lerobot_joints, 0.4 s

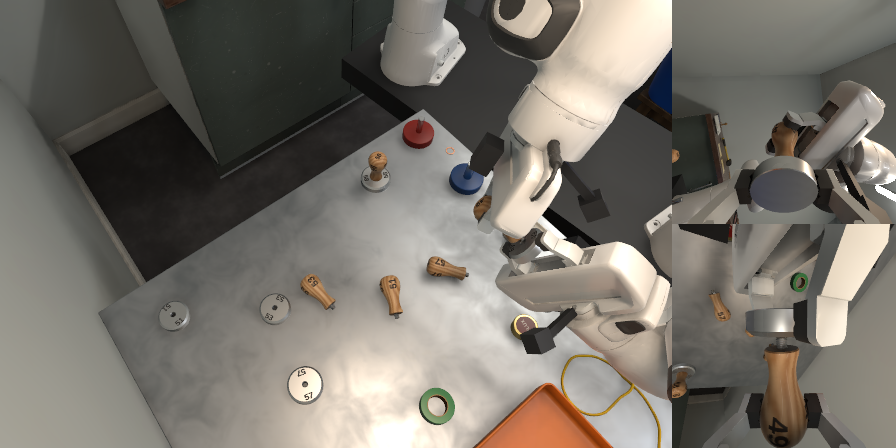R joints 32 3 19 119 -35 45 -41, 485 82 286, 49 -1 -87, 80 40 44, 33. L joints -6 8 7 153 112 109 110, 471 143 255, 20 -88 44, -8 43 90, 48. Camera 823 163 796, -33 -34 -88, -71 70 0
{"right_j1.pos": 31.9, "right_j2.pos": 3.0, "right_j3.pos": 18.7, "right_j4.pos": 118.7, "right_j5.pos": -34.6, "right_j6.pos": 44.6, "right_j7.pos": -41.2, "right_grip.pos": 42, "left_j1.pos": -6.1, "left_j2.pos": 8.2, "left_j3.pos": 7.2, "left_j4.pos": 152.5, "left_j5.pos": 111.6, "left_j6.pos": 108.9, "left_j7.pos": 110.5, "left_grip.pos": 60}

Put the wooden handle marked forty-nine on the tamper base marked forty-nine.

{"right_j1.pos": 32.2, "right_j2.pos": 3.7, "right_j3.pos": 18.9, "right_j4.pos": 118.2, "right_j5.pos": -35.0, "right_j6.pos": 44.7, "right_j7.pos": -40.6, "right_grip.pos": 0, "left_j1.pos": -5.8, "left_j2.pos": 7.8, "left_j3.pos": 7.0, "left_j4.pos": 152.8, "left_j5.pos": 111.8, "left_j6.pos": 108.7, "left_j7.pos": 99.2, "left_grip.pos": 48}
